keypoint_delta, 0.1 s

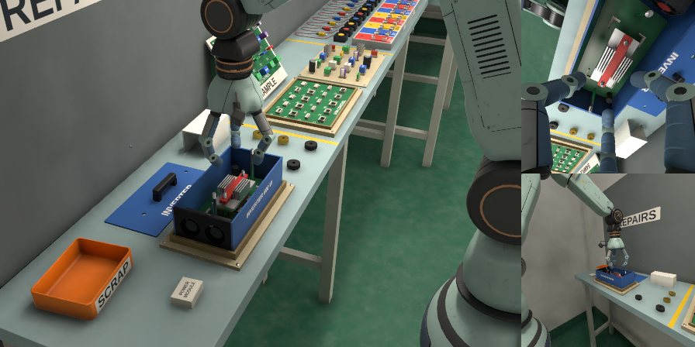R -40 495 830, 1 100 1, -91 0 42, 60, tips 0 -38 147, 33 19 146, -33 19 147. Base. Camera 613, 0 54 84, 100 0 0

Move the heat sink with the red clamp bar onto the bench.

R495516487505500497494501496t500500500i500500500m500500500 B500500500
